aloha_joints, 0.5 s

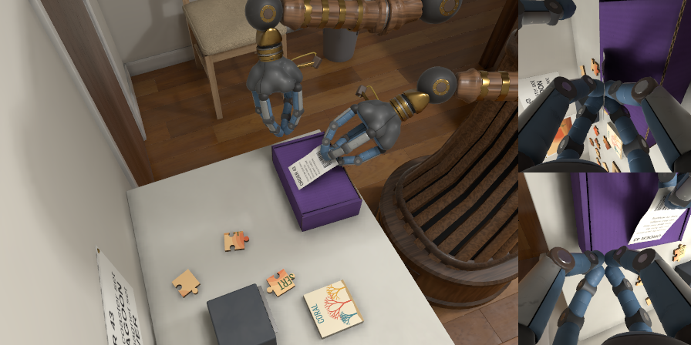R joints -30 23 38 84 8 -104 -46, 687 -113 139, 2 37 -93, 74 62 27, 8, tips 0 -14 179, 14 0 179, 0 14 179, -13 0 179. L joints 9 -16 -36 102 -45 -36 88, 608 1 122, 87 -4 -50, -39 -69 -61, 1, tips 0 10 178, 11 -1 177, 1 -11 177, -9 -1 178. Torso joints 575. Base. Camera 935 551 902, -15 -58 -80, -94 34 -6
[0.156, -0.276, -0.633, 1.776, -0.786, -0.635, 1.529, 0.01, 0.000, 0.010, 0.178, 0.011, -0.001, 0.177, 0.001, -0.011, 0.177, -0.009, -0.001, 0.178, -0.519, 0.398, 0.665, 1.474, 0.147, -1.807, -0.810, 0.04, 0.000, -0.014, 0.179, 0.014, 0.000, 0.179, 0.000, 0.014, 0.179, -0.013, 0.000, 0.179, 0.575, 0.000, 0.000, 0.000]

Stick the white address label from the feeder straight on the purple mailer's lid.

[0.156, -0.279, -0.631, 1.772, -0.787, -0.629, 1.530, 0.00, 0.000, -0.002, 0.170, -0.006, 0.000, 0.167, 0.001, 0.003, 0.169, 0.012, 0.000, 0.164, -0.519, 0.398, 0.665, 1.474, 0.147, -1.807, -0.810, 0.04, 0.000, -0.013, 0.179, 0.014, 0.000, 0.179, 0.000, 0.014, 0.179, -0.014, 0.000, 0.179, 0.575, 0.000, 0.000, 0.000]
